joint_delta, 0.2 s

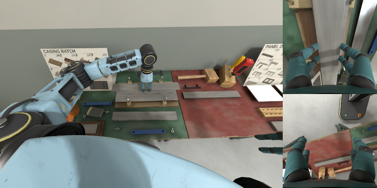R joints 81 121 -62 139 109 -99 -69, 245 -403 291, 0 0 -100, 0 100 0, 112, tips 19 -66 131, 19 66 131, -19 66 131, -19 -66 131. L joints 65 29 -70 98 70 -100 80, 463 88 145, -1 0 -100, -96 -29 1, 48, tips 19 30 130, 19 -34 131, -19 -33 131, -19 31 131. Torso joints 733. Base. Head 16 58. Camera 119 18 619, 51 15 -85, 27 -96 0

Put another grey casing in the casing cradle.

R500501499500500500499500i500500500r500500500 L525458503353487527404486t500472490i500544481m500544481r500458481 B500500500
